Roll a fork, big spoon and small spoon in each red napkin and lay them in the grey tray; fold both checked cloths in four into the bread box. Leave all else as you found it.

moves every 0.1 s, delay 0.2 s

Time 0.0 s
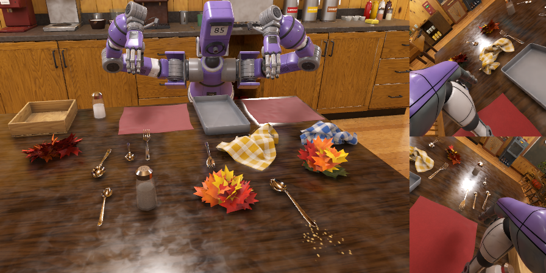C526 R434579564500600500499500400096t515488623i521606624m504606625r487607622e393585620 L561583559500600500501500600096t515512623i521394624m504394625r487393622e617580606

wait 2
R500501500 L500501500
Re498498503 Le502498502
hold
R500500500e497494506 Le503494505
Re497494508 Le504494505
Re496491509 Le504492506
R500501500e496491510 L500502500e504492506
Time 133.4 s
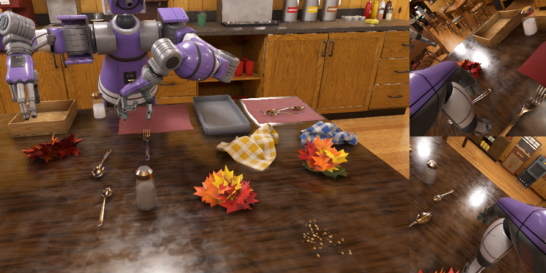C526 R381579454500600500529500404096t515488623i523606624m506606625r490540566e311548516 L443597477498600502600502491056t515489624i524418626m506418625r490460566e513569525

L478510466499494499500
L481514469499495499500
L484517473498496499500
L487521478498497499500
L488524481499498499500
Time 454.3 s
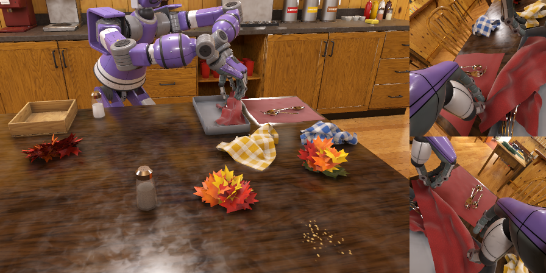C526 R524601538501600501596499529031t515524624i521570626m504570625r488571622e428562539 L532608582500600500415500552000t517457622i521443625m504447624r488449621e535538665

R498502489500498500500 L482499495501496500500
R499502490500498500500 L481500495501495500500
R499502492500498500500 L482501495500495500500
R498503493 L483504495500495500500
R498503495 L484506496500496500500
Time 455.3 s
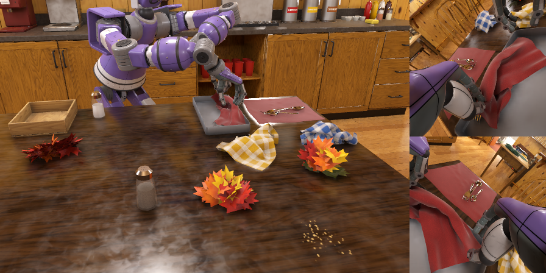C526 R522604530501600501594499533031t515524624i521570626m504570625r488571622e429562539 L515610578500600500407500538000t517457622i521444625m504447624r488449621e530538649

R499504499 L496509498500497500500
R500504500 L499510499500497500500
R500505500 L502510499500498500500
R500504500 L502508500500498500500
R500503500 L502506500
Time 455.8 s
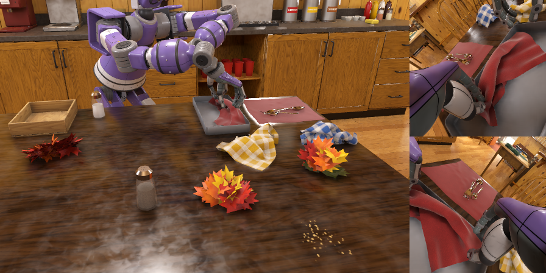C526 R522606530501600501594499533031t515524624i521570626m504570625r488571622e429564539 L512615577500600500405500532000t517457622i521444625m504447624r488449621e528541644

R500502500
hold
L500500500
hold
hold
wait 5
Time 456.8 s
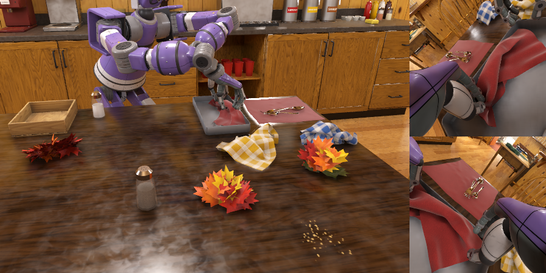C526 R522607529501600501594499533031t515524624i521570626m504570625r488571622e429564539 L513617577500600500405500531000t517457622i521444625m504447624r488449621e528543644

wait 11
R498502501500501500500
R495505502500504500500
R491510503500508500500
R487513503499511500500
R485516505500512500500
R485517505500512500500e476503493
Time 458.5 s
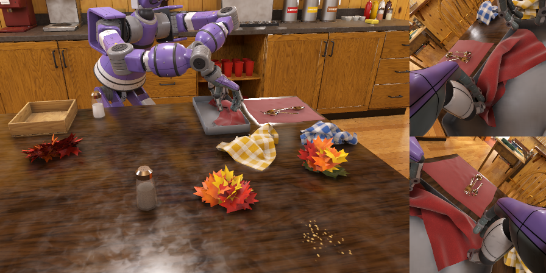C526 R519610530501600500597499526031t515524624i521570626m504570625r488571622e425566538 L513617577500600500405500531000t517457622i521444625m504447624r488449621e528543644

R487517505500510500500
R490515504500507500500
R494514503 L500501500
R497511502
R498508501
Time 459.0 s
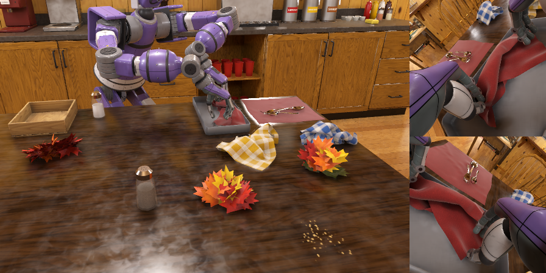C526 R512619533501600500600499508031t515524624i521570626m504570625r488571622e415568535 L513617577500600500405500531000t517457622i521444625m504447624r488449621e528543644

R499505501
hold
hold
R500500500
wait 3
R500501500
hold
R500502500
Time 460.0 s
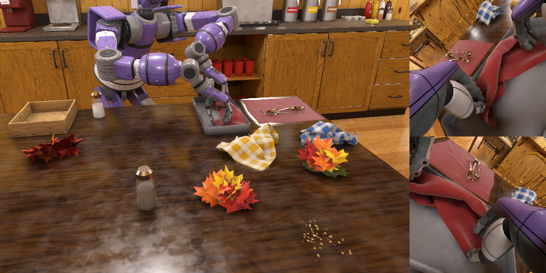C526 R512622533501600500600499509031t515524624i521570626m504570625r488571622e414570535 L513618577500600500405500531000t517457622i521444625m504447624r488449621e528543644

R500503500
R500504500
R500504500
R500504500
R500504500
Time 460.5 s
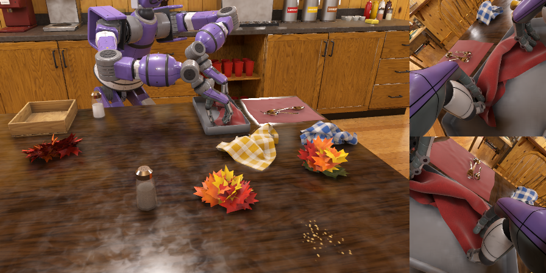C526 R512623533501600500600499509031t515524624i521570626m504570625r488571622e414571535 L513618577500600500405500531000t517457622i521444625m504447624r488449621e528543644

hold
R500501500
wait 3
R500502500
hold
R500503500t500499501
hold
R500504500t500503500i500497500m500499500r500495500
Rt501508498i500495499m500497499r500493500
Rt501514497i500491498m500495499
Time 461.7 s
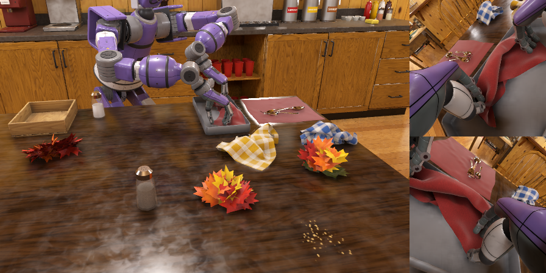C526 R512624533501600500600499509031t515524625i521570626m504570625r488571622e414571535 L513618577500600500405500531000t517457622i521444625m504447624r488449621e528543644

Rt502519495i500490497m500494498r500496500
Rt502516495i500491497
Rt501511496i500493498m500495499r500497500
R499502499t500504499
Rt500500501i500498500m500499501r500497500
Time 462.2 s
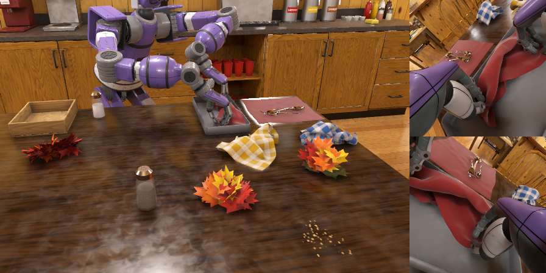C526 R512625533501600500600499509007t516540621i521559623m504564624r488563622e414572535 L513618577500600500405500531000t517457622i521444625m504447624r488449621e528543644

R500503500t499497502i500499501
R500504500t499495502i500500501r500497500
Rt499494502i500502501m500501501
Rt499494502r500498500
Ri500503501m500501501
Rt500493503i500504502r500502500
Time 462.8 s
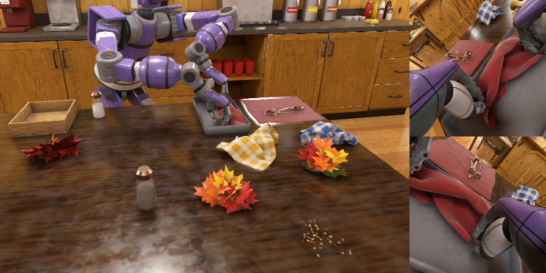C526 R512625533501600500600499509003t516540621i521556623m504561623r488558622e414572535 L513617577500600500405500531000t517457622i521444625m504447624r488449621e528543644

Ri500505502m500503502
Rt500499501i500501501m500501501r500500499
R499504500t500505499i500497499m500498500r500498500
Rt500503500i500498500
Rt501507498i500496499m500497500r500498500
Ri500497499m500498500r500498500
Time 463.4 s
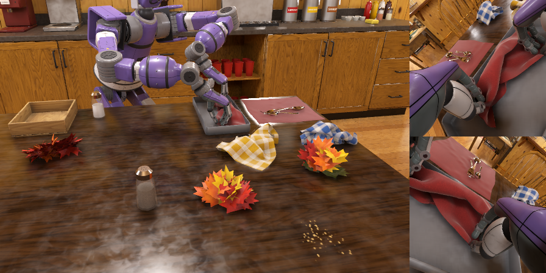C526 R512625533501600500600499509003t515541622i521557624m504560624r488558622e414572535 L513618577500600500405500531000t517457622i521444625m504447624r488449621e528543644

Rt501510496i500494498m500496499r500498500
R499504500
Rt501510496i499493498m500497499
Rt501511496r500499500
Rm500498500
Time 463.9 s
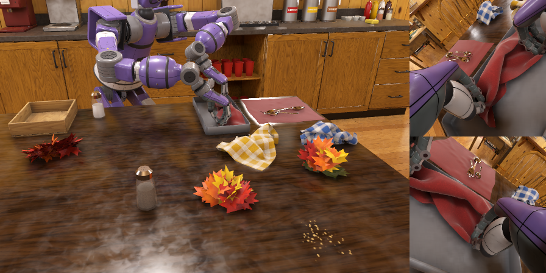C526 R512625533501600500600499509000t516545621i521555624m504557623r488555622e414572535 L513618577500600500405500531000t517457622i521444625m504447624r488449621e528543644

R499505499i500492497r500499500
Rt502511495i500491497m501497499r500498500
R499504499t502512495
hold
hold
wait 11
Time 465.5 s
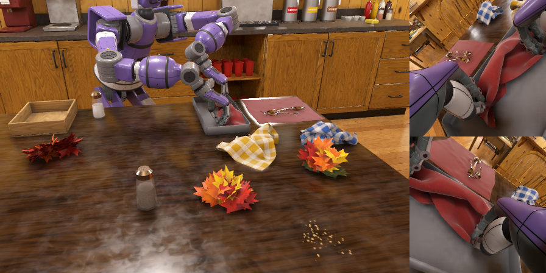C526 R512625533501600500600499509000t515546621i521554624m505555623r488553622e414572535 L513618577500600500405500531000t517457622i521444625m504447624r488449621e528543644

R499503500
R499502499 L500500500500499500500
R499499499
R499496498500499501500 L500500500500499500500
R500492497500498500500i499490496r500499500 L500499500500499500500
R501489497501497500500 L500499500500499500500
R501489497 L500499501500498500500
R501489496500497500500m500498500
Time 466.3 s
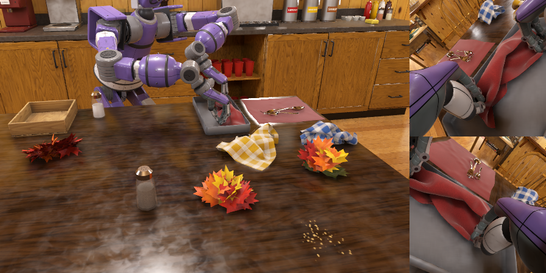C526 R512623532501600500599499511000t514548621i521554625m505554623r488552622e414571535 L513617577500600500404500529000t517457622i521444625m504447624r488449621e527543643

R501489493500496500500 L499499501500498500500
R501491491500495501500 L499499501500498500500
R502492489500495500500 L499499502500497500500
R502493487500494500500 L499499502500497500500
R501494486500494500500 L498499502500497500500
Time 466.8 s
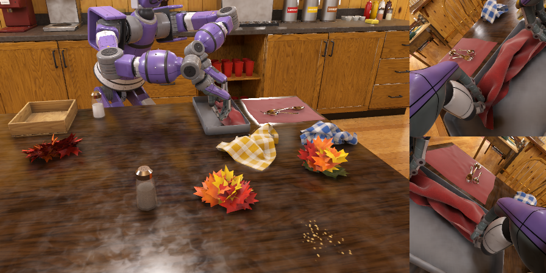C526 R512617529500600501598500518000t513548621i521554624m505554623r488552622e416569535 L513617577500600500403500526000t517457622i521444625m504447624r488449621e527543643

R501496487500494500500 L499500502500497500500
R502497487499495500500 L499500502500497500500
R502499487499495500500 L499500501500497500500
R501501488500495500500 L499500501
R501502490500496500500 L499500501501498500500
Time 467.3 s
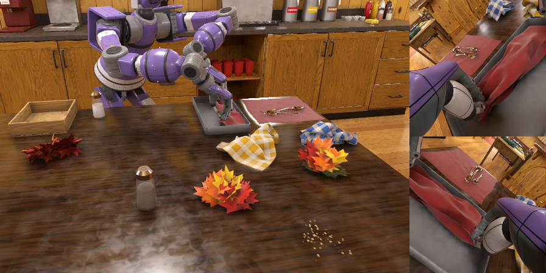C526 R513615522500600500596500528000t514548621i521554624m505554623r488552622e421568536 L512616578500600500402500520000t517457622i521444625m504447624r488449621e527543642

R501502493500497500500
R500501496 L499500501500499500500
R500500498
R500500499
hold
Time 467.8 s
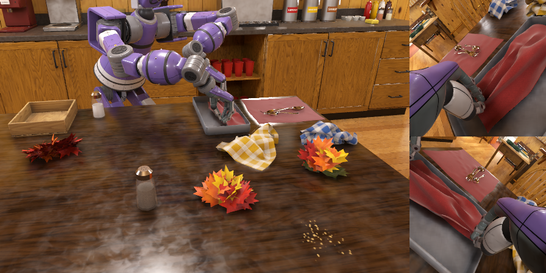C526 R513615518500600501594500533000t514548621i521554624m505553623r488552622e425568538 L512616579500600500402500518000t517457622i521444625m504447624r488449621e527543642

hold
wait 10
R499500500
R498500501 L499500500
R497501501 L498501500
R496502502500499500500 L497502500
